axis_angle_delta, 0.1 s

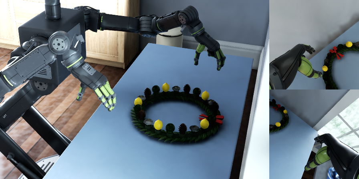R 382 -411 1076, 0 0 -100, 100 0 0, 96, tips 15 -12 123, 21 106 124, 4 106 125, -13 107 122, -28 104 102. L 661 124 1005, 1 -1 -100, -100 10 -1, 83, tips 15 2 124, 24 -96 125, 6 -96 125, -10 -41 66, -22 -38 59. Base. Camera 847 -1455 1775, -26 83 -50, 95 31 2

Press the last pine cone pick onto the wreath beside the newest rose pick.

right position: 0.0 0.0 0.0; rotation: -0.83 -0.52 -0.20 0.1
left position: -3.7 3.3 0.1; rotation: 0.45 0.89 0.02 0.9; gripper: 8.3; thumb: 0.0 0.0 0.0; index: 0.0 0.0 0.0; middle: 0.0 0.0 0.0; ring: 0.0 0.0 0.0; little: 0.0 -0.1 0.1
base: 0.0 0.0 0.0
